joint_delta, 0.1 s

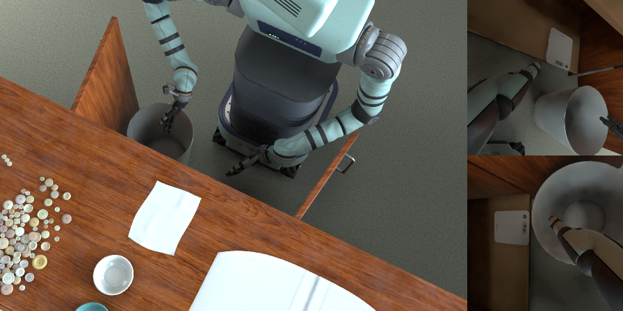R joints 9 55 -50 108 -21 -43 -121, 387 -254 431, 81 52 -27, 0 -47 -88, 22, tips 47 87 62, 22 118 84, 3 126 89. L joints 17 14 -36 89 58 -42 82, 369 -51 431, -18 -96 -22, -65 -6 76, 25, tips 47 -87 63, 22 -121 81, 3 -129 85. Torso joints 60. Camera 981 136 2067, -34 -10 -93, -43 90 6

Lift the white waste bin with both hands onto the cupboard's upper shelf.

R501526509546496473517501t500500500i501502497m500503496 L496502514557470471532499t500500500i500500500m500501501 T475
